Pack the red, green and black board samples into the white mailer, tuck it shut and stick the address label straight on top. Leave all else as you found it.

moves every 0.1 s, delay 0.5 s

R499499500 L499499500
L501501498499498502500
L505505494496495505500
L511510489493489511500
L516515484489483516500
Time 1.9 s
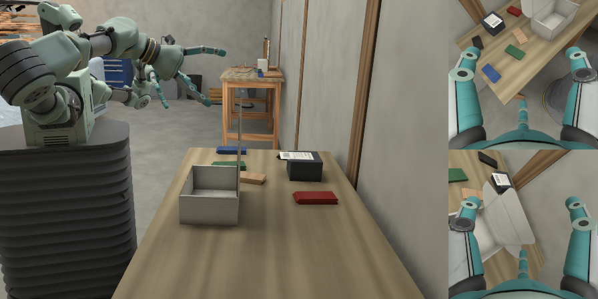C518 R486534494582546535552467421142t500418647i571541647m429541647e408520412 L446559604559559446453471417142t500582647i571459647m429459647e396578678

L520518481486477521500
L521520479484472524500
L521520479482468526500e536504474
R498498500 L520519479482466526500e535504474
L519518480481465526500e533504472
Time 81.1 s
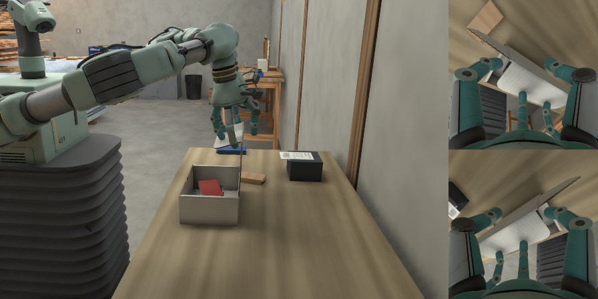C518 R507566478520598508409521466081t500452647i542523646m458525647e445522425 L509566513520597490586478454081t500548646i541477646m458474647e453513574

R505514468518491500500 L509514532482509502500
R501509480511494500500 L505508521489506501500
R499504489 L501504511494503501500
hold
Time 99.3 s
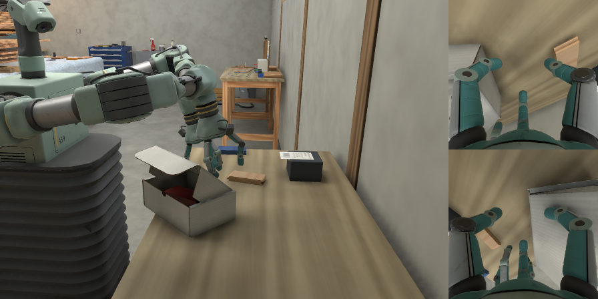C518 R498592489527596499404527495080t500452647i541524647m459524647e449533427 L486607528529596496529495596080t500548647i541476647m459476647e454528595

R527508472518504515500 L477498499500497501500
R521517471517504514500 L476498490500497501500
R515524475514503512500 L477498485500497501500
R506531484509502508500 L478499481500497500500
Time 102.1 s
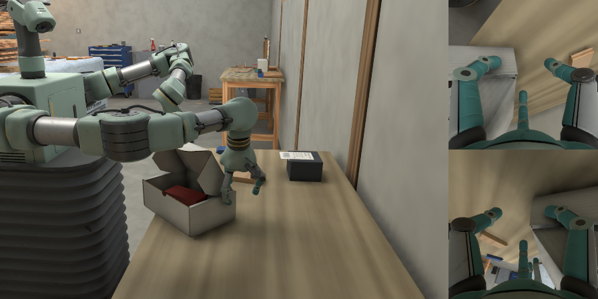C518 R508606481502596527400500506081t500452647i544522646m459524647e450551422 L473606520527596499522495597081t500548647i545477647m459476647e456526587

R504499490501519500500 L535499507499507498500i487496499
R503499490501520500500i491508500 L537499507499507498500i486496499
R502499490501520500500 L538498505499507498500i486496500
R501499491501521500500i490509500 L539498504499507499500i486495500
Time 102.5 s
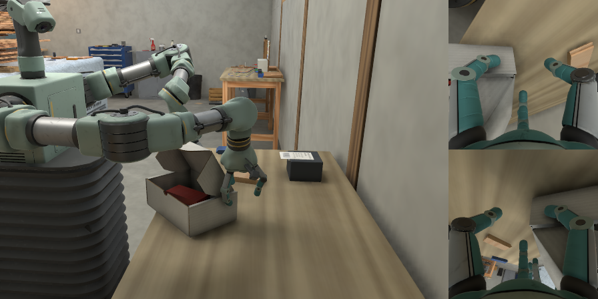C518 R510606479505596527401500516081t500452647i544522646m459524647e450551421 L479606521527596497527496596082t500548647i547477647m459476647e455527590

R500499492501521500500 L539498503499508499500
R499499493501521500500i490510500 L538498502499508499500i487493499
R498499494501521501500 L537498500499508498500i488492499
R497499495501520501500i490511499 L535498499499507498500i489490499
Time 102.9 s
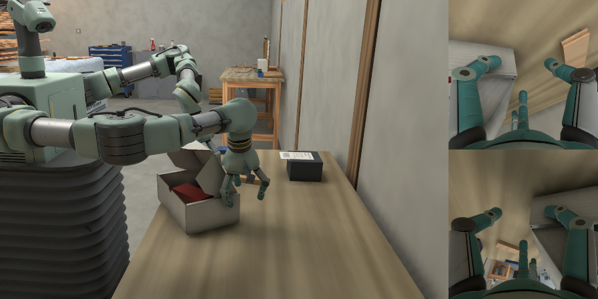C518 R512606475509596526405500532080t500452647i544522646m459524647e449551419 L488606524527596495533496594081t500548647i545478646m459476647e455528592

R496499496501519500500 L531498497498506499500
R496499497501517500500 L529498496498506499500i490489499
R496499499501516500500i490512499 L525498495498505499500i491489499
R496499501501514500500i489512499 L521498495499504499500i492488499
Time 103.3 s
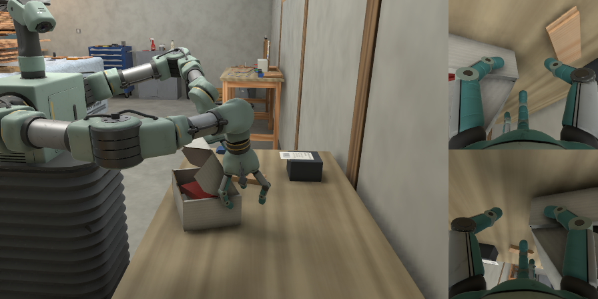C518 R513606471515596523415500553080t500452647i543522647m459524647e447552415 L501606526526596492543496590078t500548647i541480647m459476647e456531592

L514498496
R497498503i489513499 L507498496499501500500i492488499
R498498504501503500500 Li493488499
Li493487499
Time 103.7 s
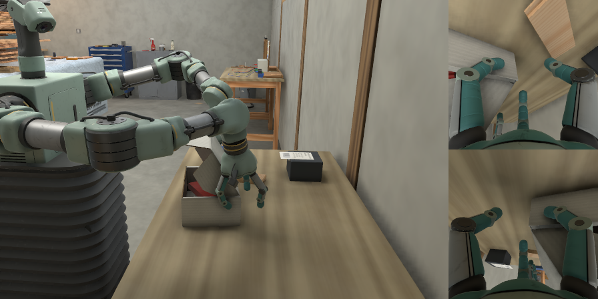C518 R513606468519596520427500568080t500452647i543522647m459524647e446552412 L511606526526596489550496587077t500548647i539479647m459476647e457534589

hold
Ri488513498 Li494487499
R498498504i488514498 L498497497
R500497498 L499497501
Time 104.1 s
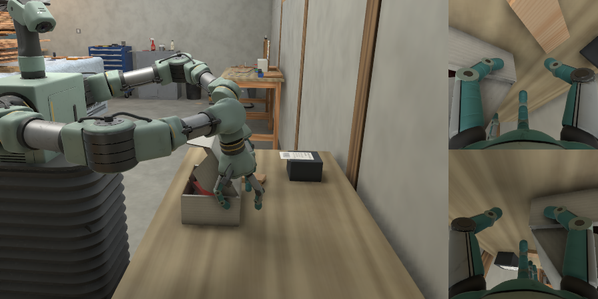C518 R512607467521596518433500574080t500452647i542522647m459524647e445552412 L516606526526596488553496585078t500548647i540478647m459476647e458535588

R501495493501501500500 L501496507i494487499
R504489490500498500500 L503493512i494487499
R506481492498493500500 L503490516
R509471498495486500500i492505499 L501480518500499500500i496491499
R509464504492480500500i495501500 L498471519
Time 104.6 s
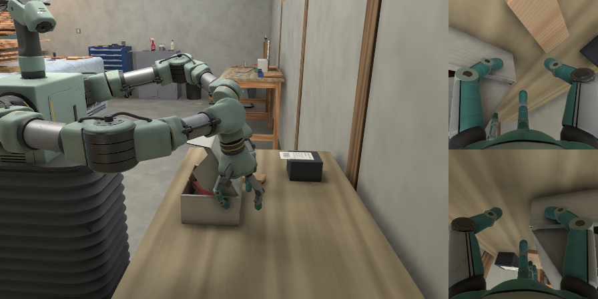C518 R512607467521596518433501574080t500452647i542524646m459524647e445552412 L516606526526596488553496585079t500548647i541477647m459476647e458535588

R508461511490476499500i499498500 L496463518501500499500i499498500
R503463516490474499500i506492501 L494460518i504507501
R498469522490473499500i509490501 L493458517502500500500i505510501
R493474526489473500500i507494501 L491458516502500500500i504508501e489474505
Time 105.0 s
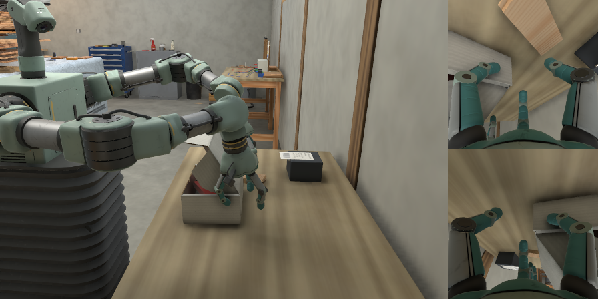C518 R514603464519597517429502570080t500452647i533535645m459524647e446549412 L517604530526596488553497585081t500548647i536465646m459476647e457534591

R489478530489473500500i505496501 L486459513502500500500i504507500
R487480532489473500500i503498500 L481461512502500500500
R486481533490473499500 L474463509502500500500
R486482532490474499500 L468466506502500500500
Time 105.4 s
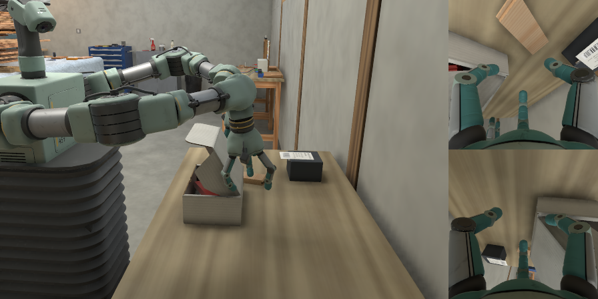C518 R516592468516598512413508548079t500452647i537528646m459524647e448539421 L516593536527596488553495585080t500548647i538469646m459476647e453527595

R488485527492478500500 L464470503502500500500
R490488520493483500500 L461472501502500500500
R489495512496489499500 L459474500502500500500
R487501507498494498500 L458474498502500500500
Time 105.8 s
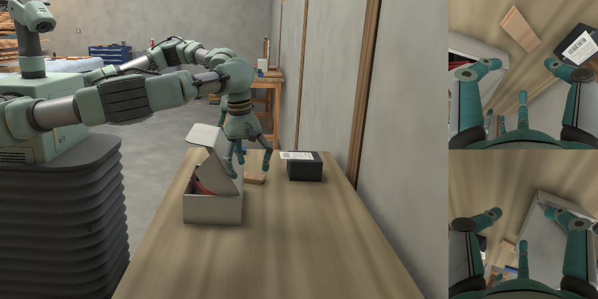C518 R513586478514599505403512520080t500452647i542524647m459524647e450532430 L512581540527596490553494585080t500548647i542476646m459476647e449519598

R486508502499498496500 L455477492502501500500
R487511500500500495500 L453480483502501500500
R489513500500500494500m499501500 L453487470502501500500
R491513499500500494500 L455494459502500500500
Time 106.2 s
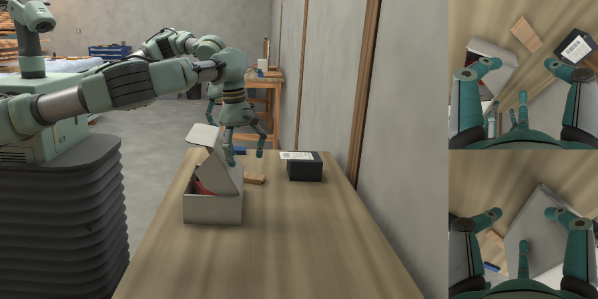C518 R510582485514599500401514498080t500452647i542524647m459524647e450527437 L501572541527596492553492585080t500548647i542476646m459476647e443512603

R493513500499500493500 L457500449502500500500
R494512499499500494500 L458505444502500500500
R495511499499500494500 L458507442e512487449
R496509500m499503500 L459507442502500500500e512488445
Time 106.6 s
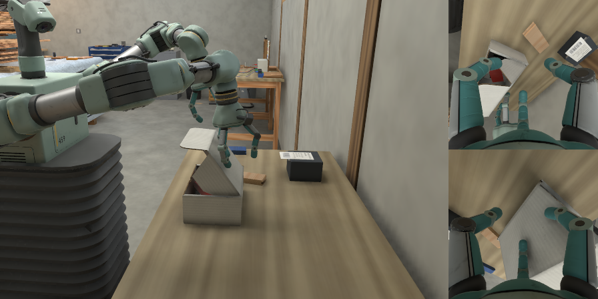C518 R506585486518598499402518497079t500452647i542524647m459523647e449529432 L487566537528596494553490584080t500548647i542476646m459476647e439506604

R497506500500500497500m499504500 L459507442e510490442
L460509444502501501500e510494442
Rm498505500 L467517453
Rm498505500 L475525465
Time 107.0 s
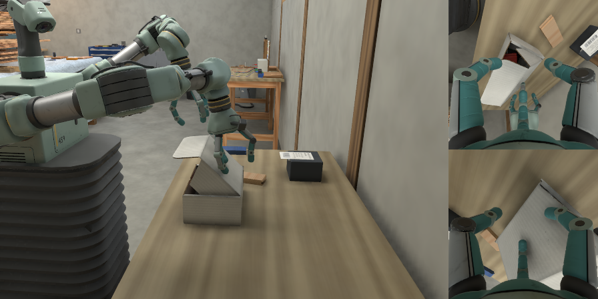C518 R505588486525597498403525496079t500452647i542524647m459522647e449531429 L474567521528596496553488584080t500548647i542476646m459476647e442502591

Rm498506500 L485529480500500500500
L492529491
L496520498
Rm498506501 L498511500
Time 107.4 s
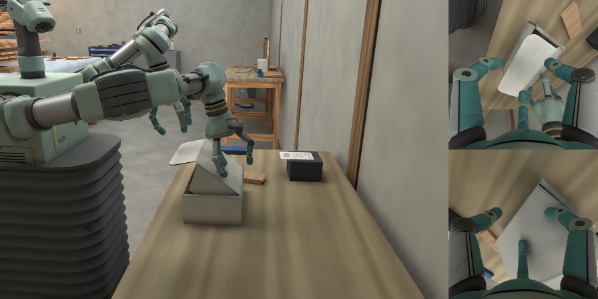C518 R504590486527596499404527497079t500452647i542524647m459522646e449532428 L462570504528596498553486583080t500548647i542476646m459476647e444499574

hold
hold
hold
R500500501 L502504502500501500500
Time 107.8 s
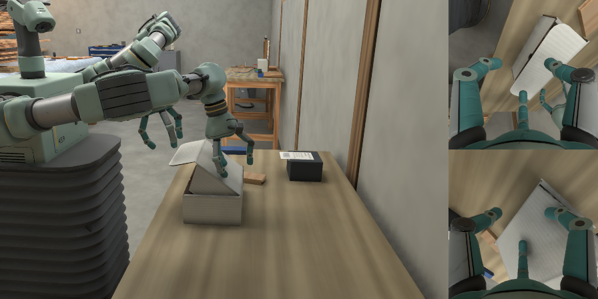C518 R504590486527596499404527497080t500452647i542524647m459523646e449532428 L459579499528596499553486583080t500548647i542476646m459476647e448503567

R501500502499500500500m498506501 L504509504
L505513504
L504515503500501499500
L503519502500501498500
Rm496503501 L503524501499500496500
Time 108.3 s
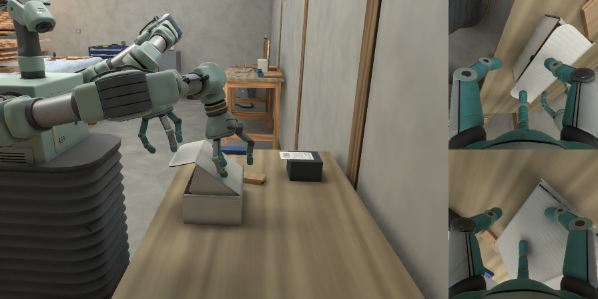C518 R504590486527596499404527497080t500452647i542524647m459524646e449532428 L459580499528596498553486583080t500548647i542476646m459476647e448503567

L506527500499500494500
R499500501 L510529499499500493500
Rm496502500 L515526499500500492500m499500500
L518523499500500493500
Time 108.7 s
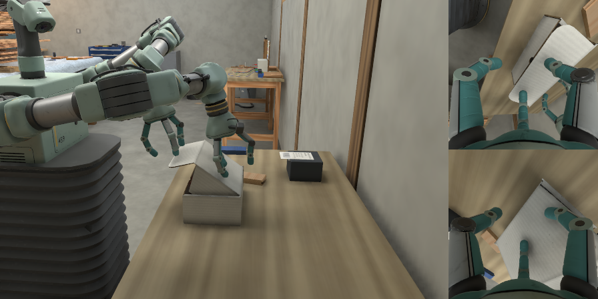C518 R505590486527596499404527497080t500452647i542524647m460526647e449532429 L460584500528596498554486583080t500548647i542476646m459476647e450506567

Rm497501500 L519518499499500493500
L519514499499500494500
Rm499500500 L516510499499500495500
Rm499499499 L513506499
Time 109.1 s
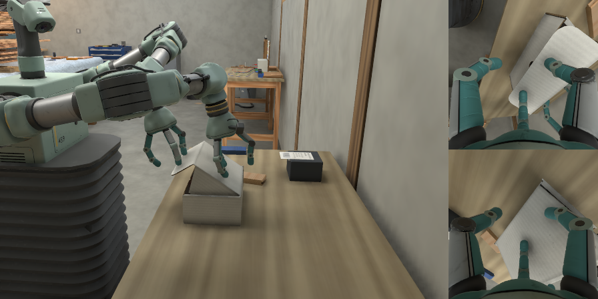C518 R505590486527596498404527497081t500452647i542524647m459526647e449532429 L463592500533594497553483583080t500548647i542476646m459476647e453511565

Rm500499499 Lt500501500
L504501500
Rm501500500
hold
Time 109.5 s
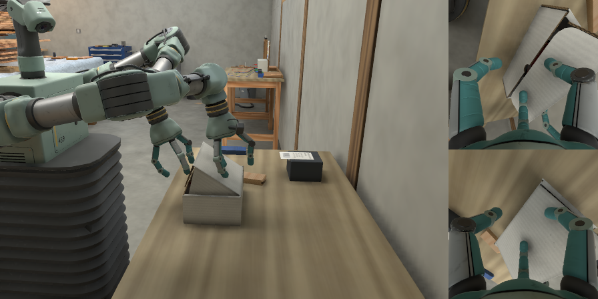C518 R505590486527596498404527497082t500452647i542524647m456526647e449532429 L469598499540592497552480583080t500547647i542476646m458476647e455514563

Rm501501500
hold
Lt500502500
R498500500500501500500m501501500 L500501500
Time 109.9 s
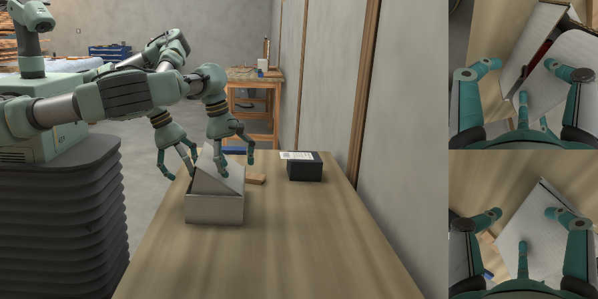C518 R505590486527596498404527497081t500452647i542524647m457524646e449532429 L472599499542591497552479583080t500547647i542476646m459476647e455515563

R498501500 L500502500
R496502500 L499504500500501499500
R496504500m501502501 L499505500e501503498
R495505500 L498506500e501503498
R495506500m501503501 L497506500e502504498
R495507500m501504501 L496506501e502504499
R495507500 L495505501
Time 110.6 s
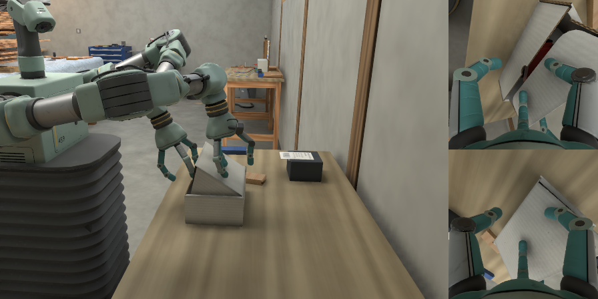C518 R505591486527596498404527498080t500452647i542524647m458523646e449532429 L472600499542591497552479583080t500548646i542476646m459476647e455515563

Rm501505501
R497505499m500506501 L498501500
L499499500500500500500
R498503499m500507500
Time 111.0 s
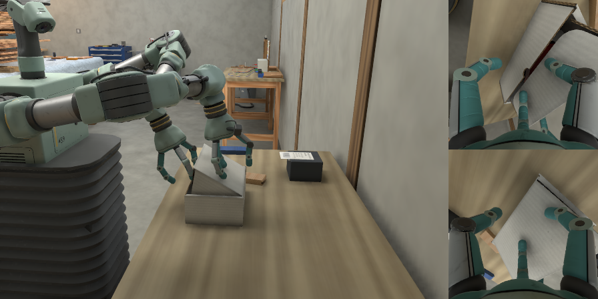C518 R504592486527596499404527498079t500452647i542524647m459521646e449533428 L471602499542590497552479583080t500548646i542476646m458476647e455516562

Rm500507500
Rm500508500
L499498501t500497500i496502500m504502500
L493494508t500488500i489506500m510506500
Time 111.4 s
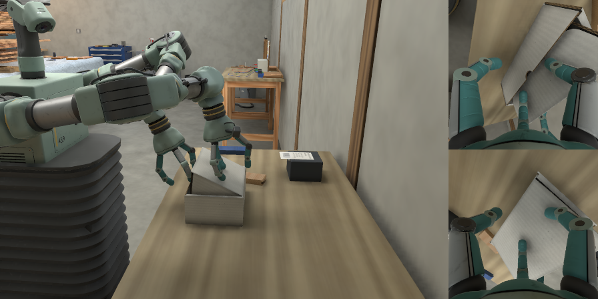C518 R503593486527596499404527498079t500452647i542524647m459522647e449533428 L470603499542591497552479583080t500548646i542476646m458476647e456516562

Rm501508501 L486489517m510506500
R496506500m501508501 L483483533t500488500i490506500m510506500
R494509500m501507500 L484478548t500497499i496502499m504502499
R493513500 L494476561498499500500t500492498i490506497m510506497e482485568
R493515500 L505477568495496499500t500499500i499501500m501501500
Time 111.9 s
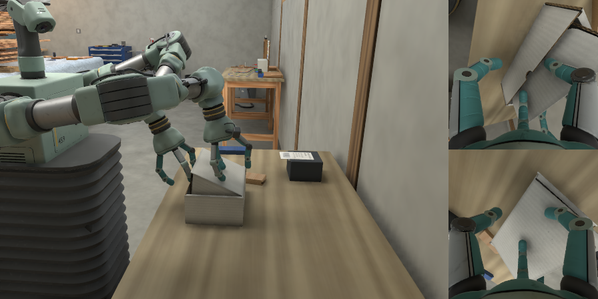C518 R503593486527596499404527498080t500452647i542524647m458522646e449534428 L470603499542591497552479583076t500546647i540477646m460477647e456516562

R494518500 L520482568489491498500t500496499i495503499m505503499
R496520500m499509501 L532488565482486496500t500500501i500500501m500500501
R497515500m499507501 L543495560474482496500t500498500i497501500m503502500
R497511500 L550500555469478496500t500493498i491505497m509505497e466554594
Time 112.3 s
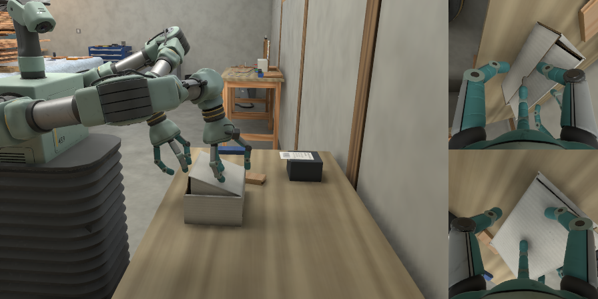C518 R502594486528596499404527498079t500452647i542524647m459523646e449534427 L466597511543590496552479583049t500533646i528484646m472484646e452511574

R497508500m498504501 L554503552465476497500t500499500i499501500m501501500e463561584
L556504549462475498500t500502502i503498502m497498502e461562571
R498505499m497503501 L556505548460476500500t500504502e460561560
R498503499 L555505547459477502500e462556548
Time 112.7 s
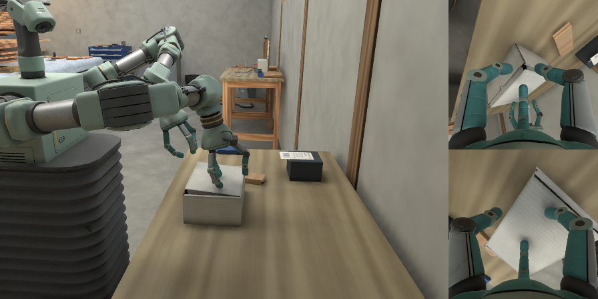C518 R501599486527596499404527498080t500452647i542524647m460527646e450537427 L474593531546588487541492591043t500530646i525486646m475486646e444516604

R499494499m496503501 L555505547459479504500e468549535
R499484498500501500500 L555505546459481505500e475540524
R501475497502504500500m495503501 L554504545460483506500e484539515
R503469497506508499500m499498500e498491499 L552503544462485507500e492543507
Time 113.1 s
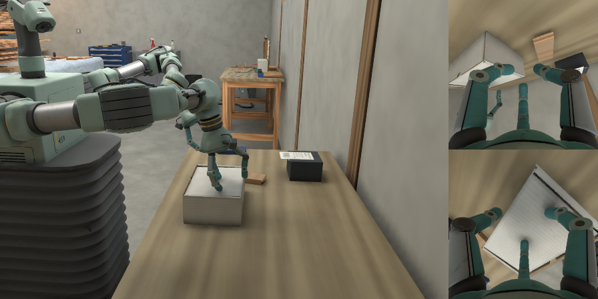C518 R501600487527596499404527498080t500452647i542524647m461526647e450538426 L491594546553578467517528594042t500530647i525486646m475486647e432535629

R505469495510513499500m501496499e497495492 L553502544464487508500e501549500
R507474494513517499500 L555503545465489509500e510550491
R509480492514519500500m502498499 L557506539468491509500e521551480
R510484492515520500500 L557509528473493507500
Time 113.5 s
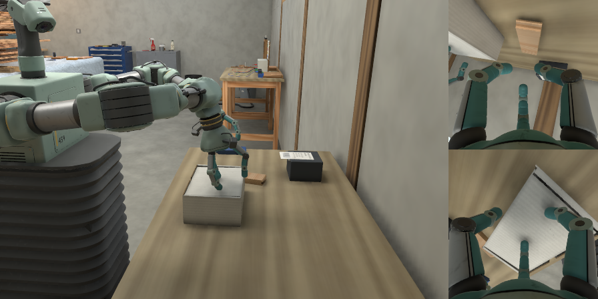C518 R501598487527596499404527499082t500452647i542524647m457528648e450537426 L508596560558563448496566575044t500530647i526485647m475485647e423548638

R509486493515520500500 L550511512481496505500
R509487493516520499500 L540512498
R507488494515519499500 L526508490
R506489494513517499500 L514504491
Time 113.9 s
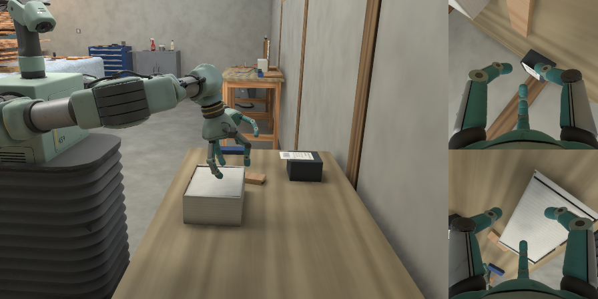C518 R503590486528596504405527514081t500452647i542524647m458525647e449535424 L523597572560548436482586548044t500530647i526485647m475485647e423559638

R504492496509512500500
R502494497
hold
hold
